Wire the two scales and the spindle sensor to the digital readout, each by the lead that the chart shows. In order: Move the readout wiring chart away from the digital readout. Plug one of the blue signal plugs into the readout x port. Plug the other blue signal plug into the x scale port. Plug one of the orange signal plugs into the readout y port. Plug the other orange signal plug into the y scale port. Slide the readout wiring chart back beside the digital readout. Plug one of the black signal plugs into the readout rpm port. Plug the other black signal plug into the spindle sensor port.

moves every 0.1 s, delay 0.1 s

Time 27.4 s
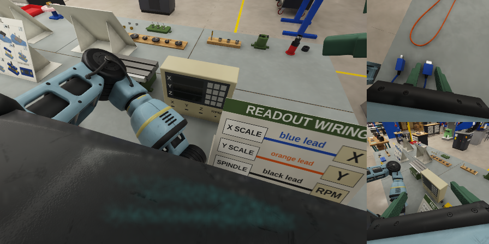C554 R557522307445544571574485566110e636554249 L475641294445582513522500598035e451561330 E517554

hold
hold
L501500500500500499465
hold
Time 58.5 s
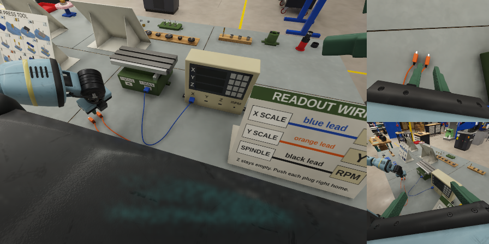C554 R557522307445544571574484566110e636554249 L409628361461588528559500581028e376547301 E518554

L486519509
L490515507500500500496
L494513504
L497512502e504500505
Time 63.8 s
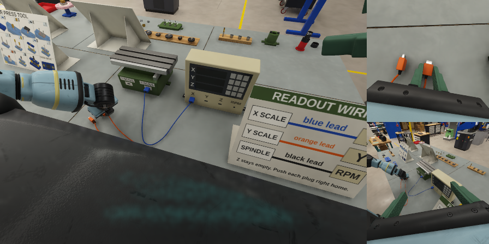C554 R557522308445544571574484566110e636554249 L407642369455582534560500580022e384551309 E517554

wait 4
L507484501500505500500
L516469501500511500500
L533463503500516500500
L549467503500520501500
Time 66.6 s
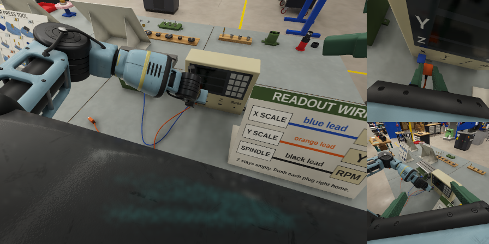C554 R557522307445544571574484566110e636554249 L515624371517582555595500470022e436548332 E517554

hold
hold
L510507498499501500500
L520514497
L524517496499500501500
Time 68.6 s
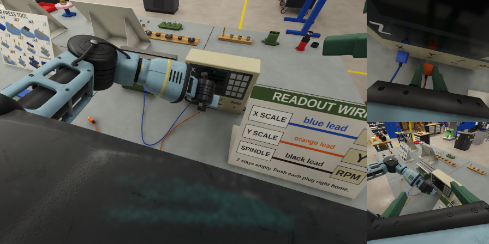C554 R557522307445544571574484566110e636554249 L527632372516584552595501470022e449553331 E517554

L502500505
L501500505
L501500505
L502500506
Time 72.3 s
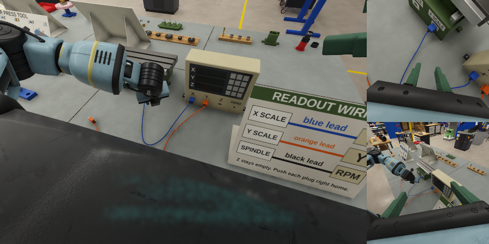C554 R557522307445544571574485566110e636554249 L464618362481588544592500540033e403542323 E517554

L440502489498484499500
L439502489499484500500
L439503489499484500500
L440505489499484499500
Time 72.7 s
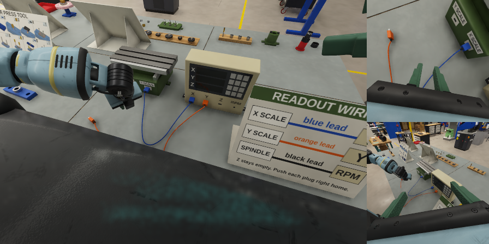C554 R557522307445544571574485566110e636554249 L437619357472589537580500561027e385544310 E517554

L440507489499484499500
L443509489499485500500
L448510490499486500500
L459512492499490500500
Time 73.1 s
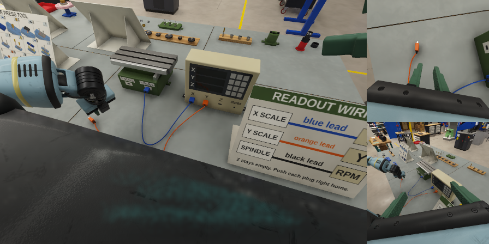C554 R557522307445544571574485566110e636554249 L413622353466590528564500577027e372546295 E517554

L471513494499495500500
L484511497500498500500
L494506500
L499503500
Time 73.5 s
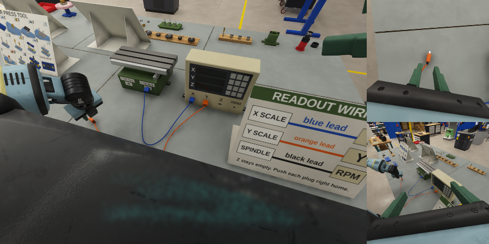C554 R557522307445544571574484566110e636554249 L404627351465590526560500580027e370547291 E517554

hold
hold
hold
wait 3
Le499505498
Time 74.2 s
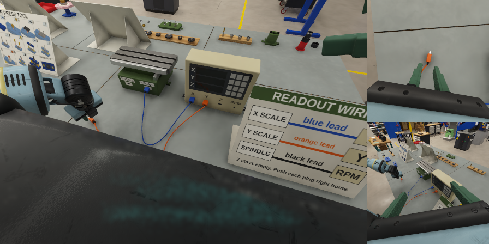C554 R557522307445544571574484566110e636554249 L404627351465590526560500580027e369547291 E517554

hold
Le499505498
hold
Le499507497
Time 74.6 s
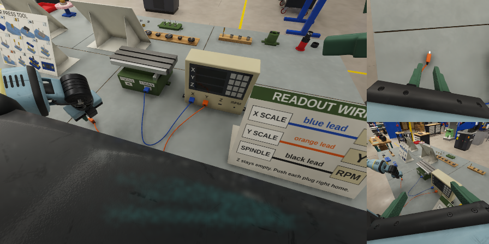C554 R557522307445544571574485566110e636554249 L404627350465590526560500580027e369549289 E517554

L500499501
Le499507497
hold
Le499506497
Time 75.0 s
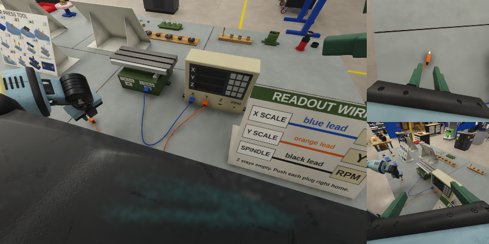C554 R557522307445544571574485566110e636554249 L404627350465590526560500580027e369552288 E517554

hold
Le500506498
hold
L500500500e500507498
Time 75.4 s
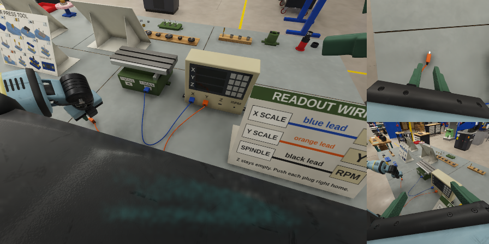C554 R557522307445544571574484566110e636554249 L405627351465590526560500580027e368554288 E517554

Le500509497
hold
Le500508497
hold
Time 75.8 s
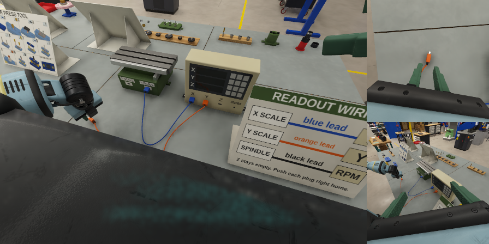C554 R557522307445544571574484566110e636554249 L405627351465590526560500580027e368557287 E518554

Le500511496
Le500512495
Le501513496
Le501513496
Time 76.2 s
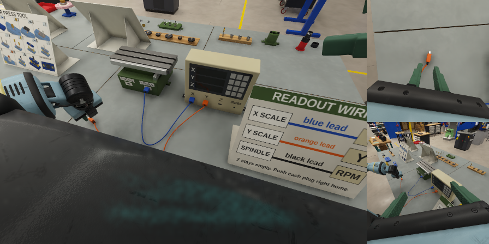C554 R557522307445544571574485566110e636554249 L404627351465590526560500580027e368562284 E518554

Le502516495
Le503518494
Le504521493
L501501500e505523493
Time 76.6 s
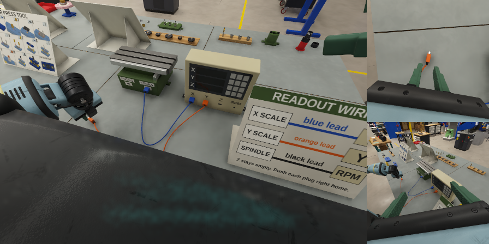C554 R557522307445544571574484566110e636554249 L404627351465590526560500580027e369570282 E517554

Le507526492
L500500500500501501500e509528491
Le507521493
hold
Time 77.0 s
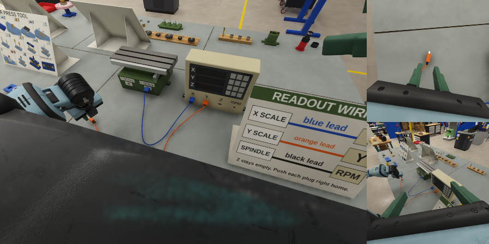C554 R557522307445544571574484566110e636554249 L405627351465590526560500580027e373580279 E517554

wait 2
L500500500
hold
L494507505500499500500
L486517512500498500500
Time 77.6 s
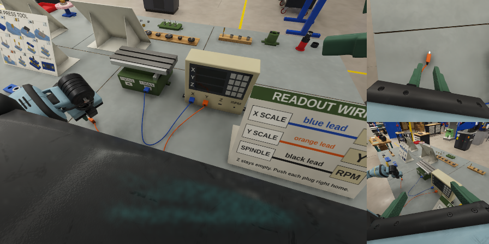C554 R557522307445544571574484566110e636554249 L404627351465590526560500580027e373580279 E517554

L483520513500498499500
L486517510501498499496
L491515506
L495514504
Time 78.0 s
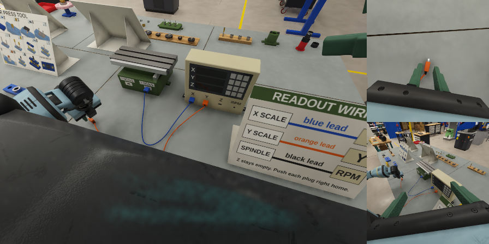C554 R557522307445544571574484566110e636554249 L398635356465590525558500582023e374582278 E517554

L498509502
L499504501
L500501500
L500500500500500500485
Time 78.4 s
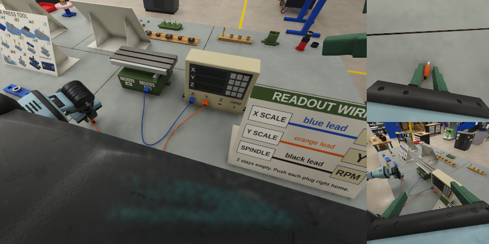C554 R557522307445544571574484566110e636554249 L397639357465590526558499582023e374583278 E517554

hold
hold
hold
hold
L500499499504500497496e495499491
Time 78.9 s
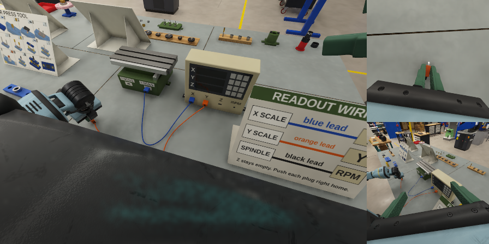C554 R557522307445544571574484566110e636554249 L397639357465590526558499582012e374583278 E517554

L499499498511500492500
L498499497515500490500
L498499497516500489500e486491468
L499500497516500489500
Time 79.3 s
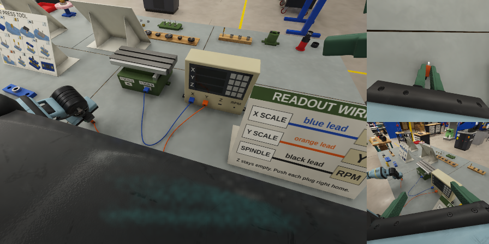C554 R557522307445544571574484566110e636554249 L396638355475588540556480580012e368579267 E517554

L499500497516501489500
L498500498516501489500
L497501497516500489500
L498501497516500489500
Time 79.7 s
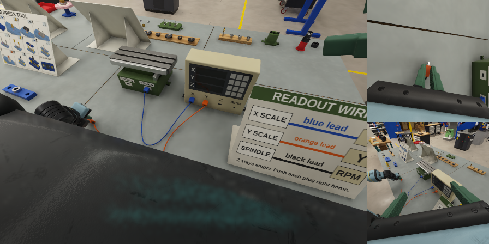C554 R557522307445544571574485566110e636554249 L396638354489579560551452572012e368584250 E517554

L498501497516500489510
L498501498511500492503
L499501499504500497505
L499501498496500503500
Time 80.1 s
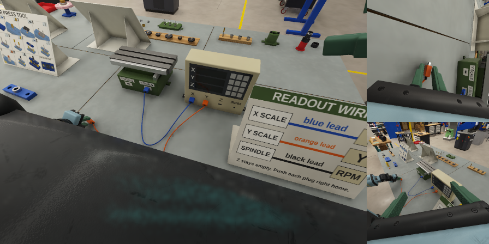C554 R557522307445544571574484566110e636554249 L395638353499567574543433561015e371588240 E517554

L497502496489500508505
L496501494485500511500
L495501493484500511505
L495502493484500511500
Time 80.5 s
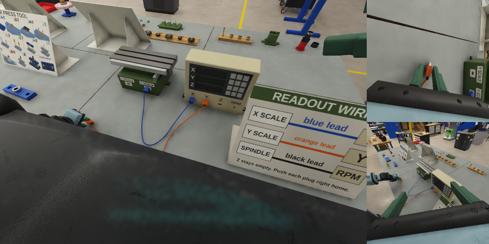C554 R557522307446544571574484566110e636554249 L393639351490578562550450570026e367582249 E517554

L496503494484500511506e495485531
L497500496484499511500
L498497498484499511505
L501496502485500511500
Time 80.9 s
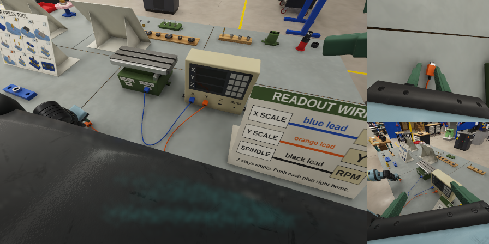C554 R557522307446544571574484566110e636554249 L392640349477587542556476580037e365574263 E517554

L503495506487500510500e510504532
L505496508489500508500
L505498506493500504500
hold
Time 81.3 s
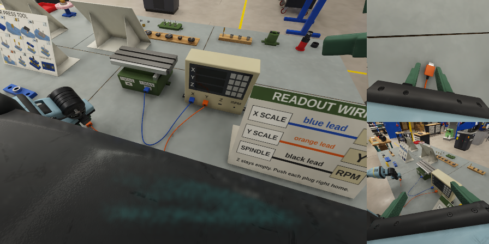C554 R557522307446544571574484566110e636554249 L394638352465590526558499582037e370577275 E518554

hold
hold
hold
hold
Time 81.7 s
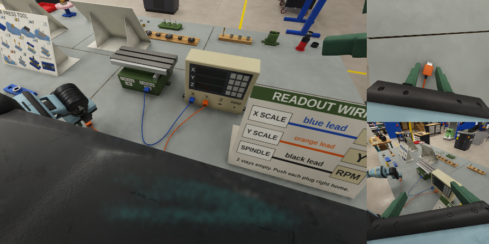C554 R557522307445544571574484566110e636554249 L394638352464590525558500582037e370578275 E517554

L502504500502505502497
L504507500503509504497
L503509499502507503500
L501509500
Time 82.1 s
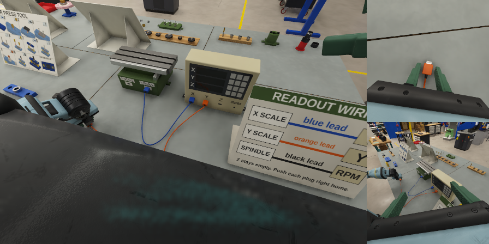C554 R557522307445544571574485566110e636554249 L395640352463588531565500576034e369577274 E517554

L500508500
L500505500
hold
hold
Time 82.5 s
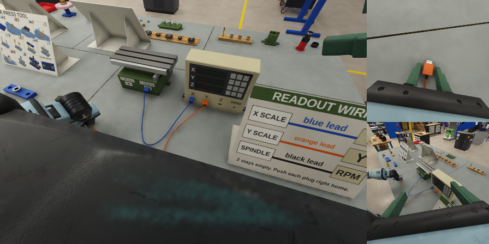C554 R557522307445544571574485566110e636554249 L395643352463588531565500576034e370579274 E517554

L500499500500500500465
hold
L500500500
hold
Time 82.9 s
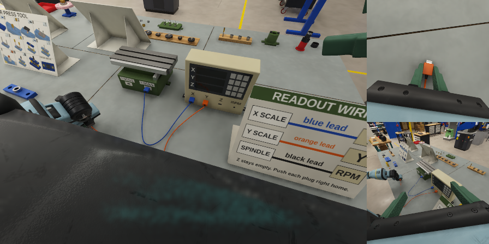C554 R557522307445544571574484566110e636554249 L395642352463588531565500576023e370579274 E517554

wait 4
L501483501
L502465503
L506454513e499488512
L512455523500503501500e508501519
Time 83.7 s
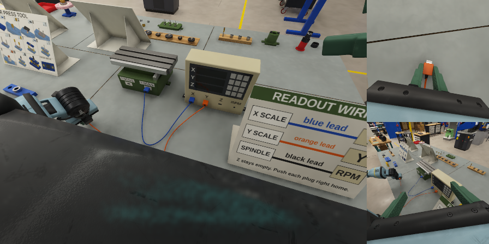C554 R557522307445544571574484566110e636554249 L395633353463588531565500576023e369574277 E517554

L516467534501512501500e511506520
L517482540502522502500
L517493541503527502500
L517497540504528502500
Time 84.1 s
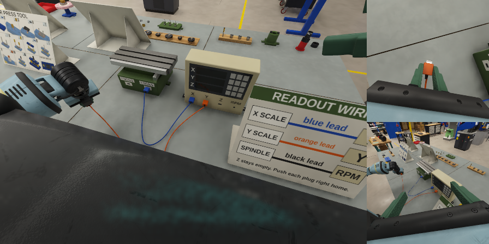C554 R557522307446544571574484566110e636554249 L402620368470586540580501560023e373576284 E517554

L517499539504528501500
L518502538504528501500
L518504537504529501500
L517505536504528500500e511508511
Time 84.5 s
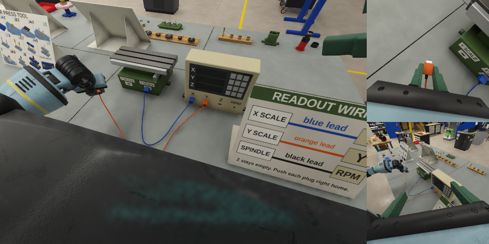C554 R557522307446544571574484566110e636554249 L410620385488583554598500522023e377578290 E517554

L515506534505527499500e512509511
L514508530505525499500
L510507521504520500500
L507508513502515500500
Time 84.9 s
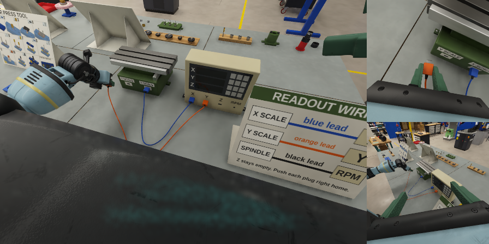C554 R557522307446544571574484566110e636554249 L417623398510580559599500483023e382580294 E517554

L504506506501510500500
L502504502501505500500
L500502500
hold
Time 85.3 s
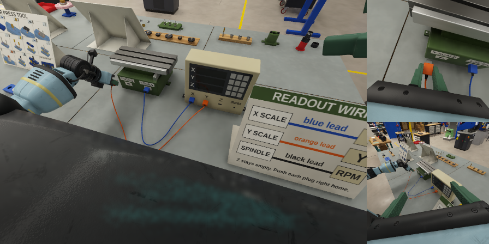C554 R557522307445544571574484566110e636554249 L418625401518579559596501471023e383581295 E517554

hold
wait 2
L509507500499501500500
L519514499
L523517499
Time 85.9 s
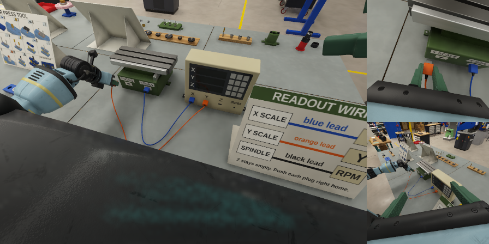C554 R557522307446544571574484566110e636554249 L421627401518580558595500470023e385583296 E518554

L521515500
L516511500
L510506501499500499500
L505503501e502497504
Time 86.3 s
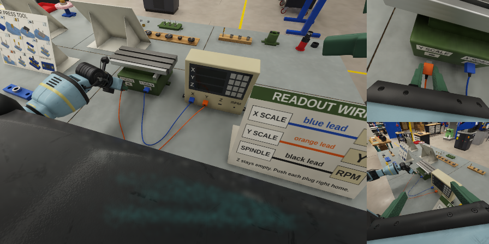C554 R557522307446544571574485566110e636554249 L429632401518579558595500470023e389586298 E517554

L501501501e498493503
L499500501
L500501500500500500500
hold
